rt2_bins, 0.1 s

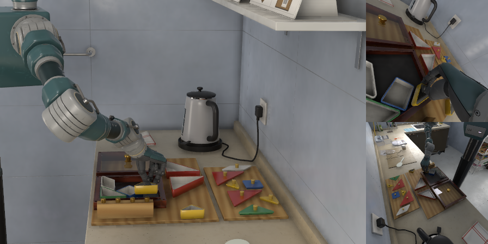R 374 -195 74, 5 2 -100, 90 44 6, 0, tips 14 41 123, 24 51 125, 6 53 124, -10 42 56, -22 42 51. Base. Camera -150 -1790 744, 35 90 -27, 93 -36 2

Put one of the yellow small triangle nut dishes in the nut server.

0 128 128 126 128 128 128 255 128 128 128 128 128 128 128 128 128 128 128 128 128 128 128 128 128 128
